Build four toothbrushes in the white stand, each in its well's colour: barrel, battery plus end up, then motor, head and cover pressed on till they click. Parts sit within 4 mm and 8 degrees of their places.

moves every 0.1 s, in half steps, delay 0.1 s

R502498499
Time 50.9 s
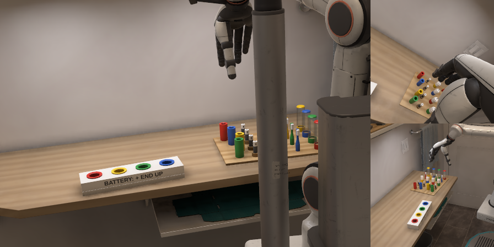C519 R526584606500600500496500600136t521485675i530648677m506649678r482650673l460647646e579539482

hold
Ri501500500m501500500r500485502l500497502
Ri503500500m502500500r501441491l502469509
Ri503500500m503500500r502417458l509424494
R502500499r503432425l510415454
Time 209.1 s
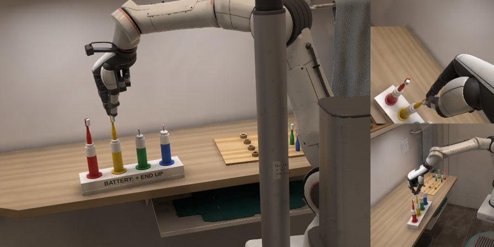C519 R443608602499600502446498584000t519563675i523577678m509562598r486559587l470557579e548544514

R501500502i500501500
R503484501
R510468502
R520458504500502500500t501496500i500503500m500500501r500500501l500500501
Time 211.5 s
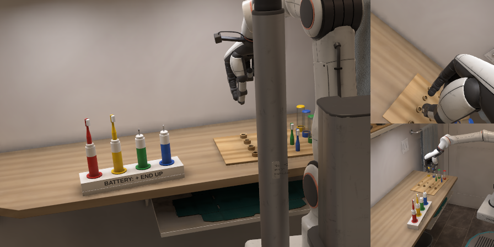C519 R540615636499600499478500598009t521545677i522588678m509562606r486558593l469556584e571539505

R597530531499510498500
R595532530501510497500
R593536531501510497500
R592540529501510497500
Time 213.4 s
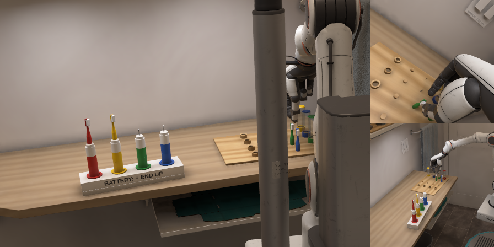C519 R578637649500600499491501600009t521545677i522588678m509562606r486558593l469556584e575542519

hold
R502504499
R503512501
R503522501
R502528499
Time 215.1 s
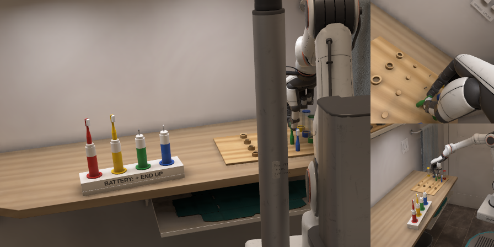C519 R578644650500600499491501600000t521553676i523580678m509562597r486558586l470557578e576542522

R501472497m500500496r500501496l500501497
R494454496
R481444491500498500500m500500496r500501496l500501497
R460442485500496500500
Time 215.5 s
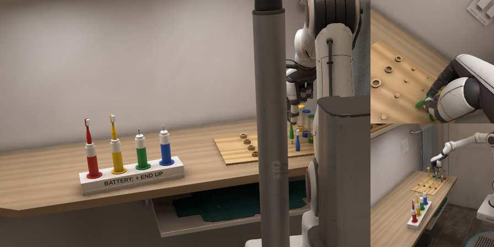C519 R577638649499600500491500600000t521553676i523580678m509562593r486558583l469559575e575542520

R439442477500492500500m500501497r499502498l500501498
R423446471499490498500
R415450468500490500500m500502498r499502499
R412454465500490500500
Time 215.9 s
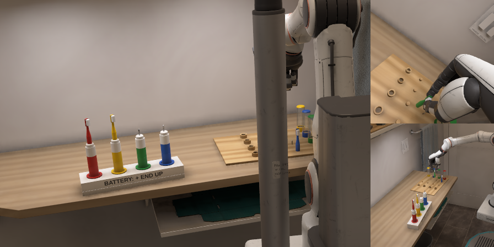C519 R561624643500600500485500599000t521553676i523580678m509563590r485560580l469560573e572540510

R412458465498490501500
R410460466498488501500
R411462468499488503500
R408462467499488503500
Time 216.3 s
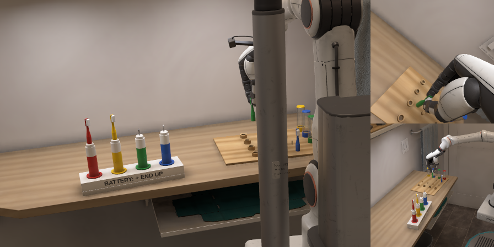C519 R543617637501600500478500597000t521553676i523580678m509564589r485561580l469560573e571539505

R410464466499490503500
R410466466499490503500
R410466466498488501500
R410466466498488501500t504515495
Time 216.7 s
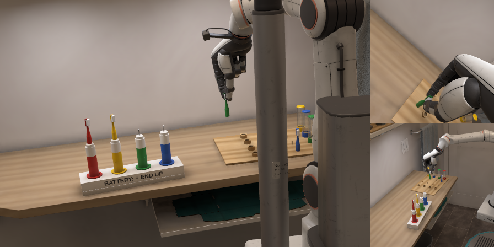C519 R523609630501600500470500595000t521553676i523580678m509564589r485561580l469560573e571539501

R407468465499488503500
R410470466501490502500
R408470467499490503500
R410472466499488503500
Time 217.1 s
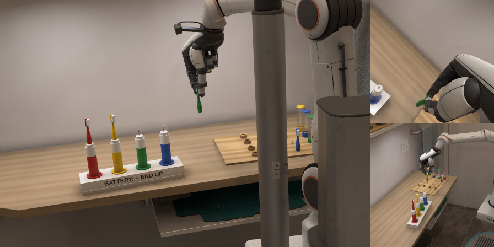C519 R503602622501600501463500593000t523553676i523581678m509564589r485561580l469560573e569539502

R407474465499488503500
R405476464499488503500
R406480466501488502500
R410488466501488502500
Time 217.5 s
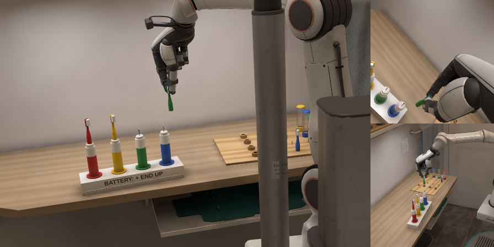C519 R482597614501600500455500589000t523553676i523581679m509564589r485561580l469560573e565539505

R410496466499488503500t501514496i502484494
R423510471499490503500
R444526477499494503500
R469534485499496503500
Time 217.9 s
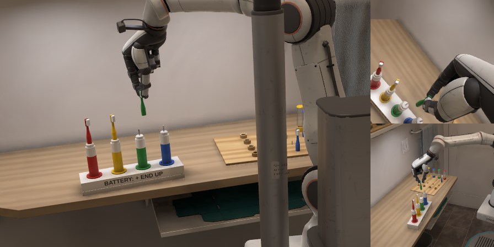C519 R462599607501600500448500585000t522552677i523580678m510564589r485561580l469560573e558541510

R489534494
R500524500
R504512498
hold
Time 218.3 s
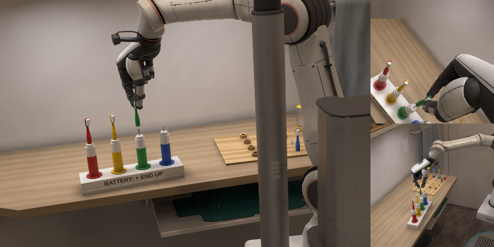C519 R460605607500600500447500585000t522552677i523580678m510564589r485561580l469560573e557541510

hold
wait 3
R504496500
hold
R504498500
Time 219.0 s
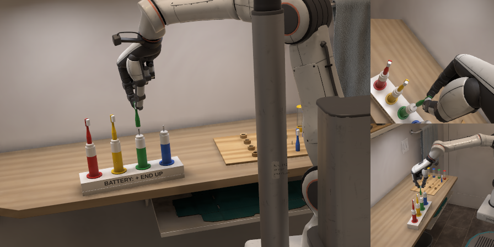C519 R460605607500600500447500585000t522552677i523580678m510564589r485561580l469560573e557541510

hold
hold
R500502496t501519494i503482494
R502508495t502524491i504476490
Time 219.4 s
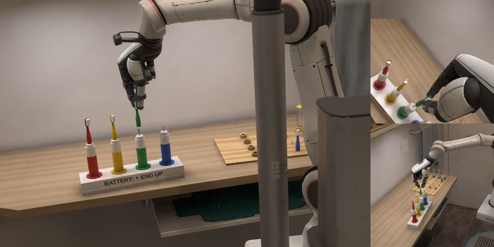C519 R461605607500600500447500585000t522552677i523580678m510564589r485561580l469560573e557541510

R502512495t502525491i504475490
R501512497i505474489
R502512499
R502512499
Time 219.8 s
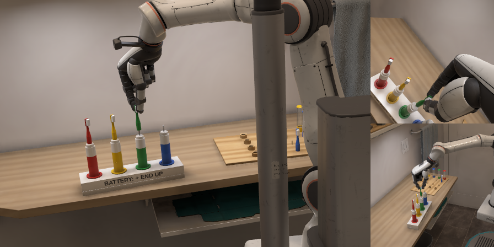C519 R460607606500600500447500585000t521554676i523580678m510564589r485561580l469560573e558541509

R504514498
R504520498
Rt508524492
R502506499
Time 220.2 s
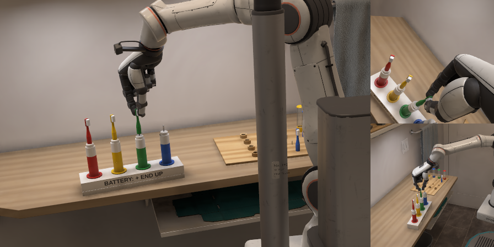C519 R460610606500600500447500585000t518554676i525580678m509564589r485561580l469560573e558541509

hold
hold
R502502499t504512496i500487495
R502498499t499500500i500499500
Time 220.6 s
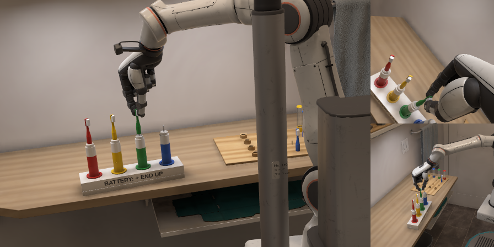C519 R460610606500600500447500585000t519554676i525580678m509564589r485561580l469560573e558541509

R504498498t500499500i500501500
R504498498t500499500i501501500
Rt501498500i501502500
R502494499t501498500i500502500
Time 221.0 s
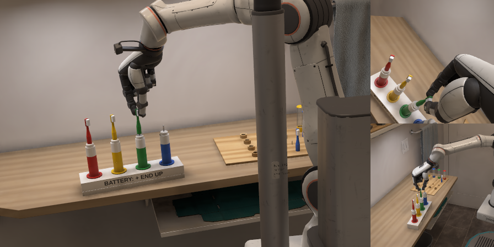C519 R460610606500600500447500585001t518551676i525582679m509564589r485561580l469560573e558541509

R502482499t502493500i498506500m500498506r500499502l501497503
R502468499t502494500i497505499m500497510r500497509l500498504
R502462499t502496500m499499509r500499507l501497508
R502468499m499500504r500499504l501499505
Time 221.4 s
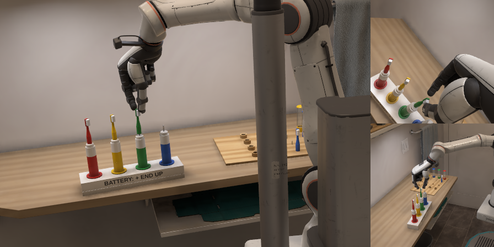C519 R460606606500600500447500585008t520545676i523588678m510561597r486558586l469557576e558541509

R502480499i499500500m500500503r500500503
Rm500500503r500500503l500500502
Rm500500503r500500503l500500502
Rm500500503r500500503l500500502
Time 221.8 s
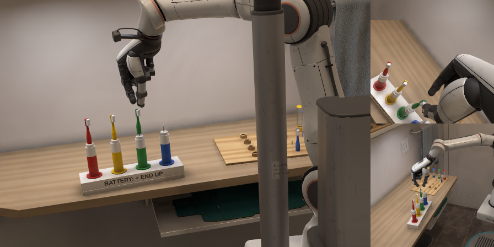C519 R460602606500600500447500585009t521545676i522589678m509562601r486559590l469556581e558541509

Rt500502500i500498500m500500504r500499504l501499503
Rt500505500i500495500
R502500499
Rt500504500i500495500
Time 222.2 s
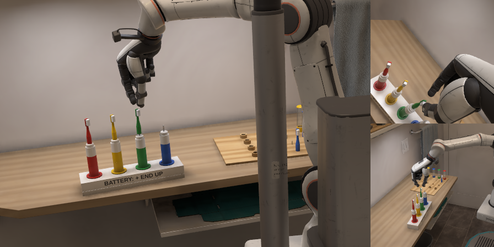C519 R460602606500600500447500585004t521548676i522585678m509561605r486558594l470555585e558541509

Rt500504500i500495500
Rt500504500i500495500
Rt500504500i501495500
Rt500504500i501495500
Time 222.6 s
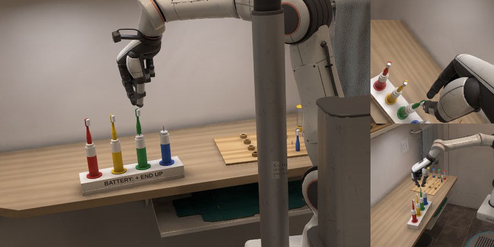C519 R460603606500600500447500585000t521553677i523579678m509562605r486558594l470555585e557541510

Rt500504500i501495500
Rt500504500i500496500
Rt500502500i500498500
R503500501t501505498i501493498m500500499r500500499l501500499
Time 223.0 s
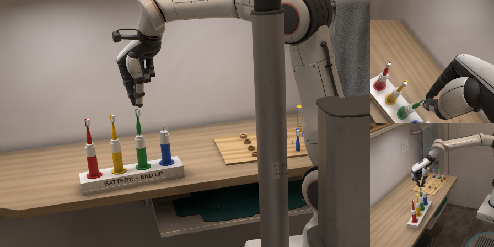C519 R460603606500600500447500585000t521556677i523575679m509562605r486558594l470555585e557541509

R503502501t501511497i502488496m500500496r500500496l501501497
R503506501t501513496i502487495m500499495r500500496l501501496
R503506501t501506499i501496499m500500495r500500496l501501496
R503504501t500504499i500497499m500500495r500500496l501501496
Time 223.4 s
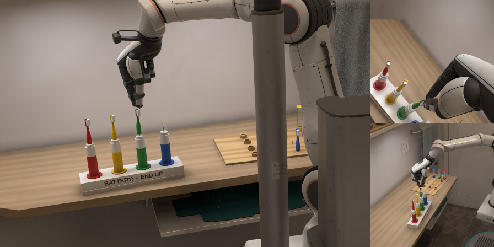C519 R460604607500600500447500585000t521558677i523573678m509561601r486558590l470556581e557541510

R502502499t500503499i501496499m500500496r500500496
R501508497t500502499i500498499m500501498r500501498l500500499
R501514497m500501502r500500501l500500502
R502518499m500500504r500500503l500499503
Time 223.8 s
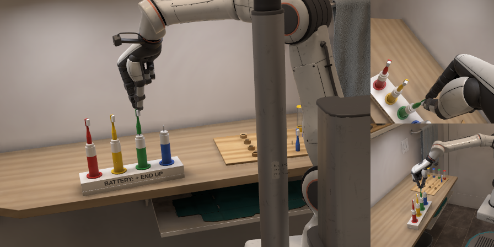C519 R460606607500600500447500585000t521555677i524572678m509562597r486558587l470557578e557541510

R504520498i500501500m500500505r500500504l500499503
R503526497t501513496i501493497m500500502r500500501
R503532497t502510498i501497499r500500499l501500500
R503540497m500500498l501501499
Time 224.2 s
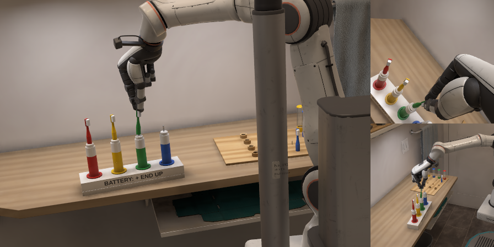C519 R460607607499600501447499585000t519555677i524568677m509562601r486558590l469556581e557541510

R504546498r500500498l501501498
R503548497t503509498i500496499
R503554497
hold
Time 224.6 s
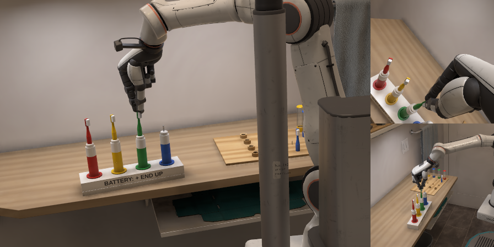C519 R460608607499600502446498584000t517559676i524570678m509562599r486558588l470557579e557541510

R504554498
hold
hold
R504536498t503503499i501496499
R502518499t501500500i500499500
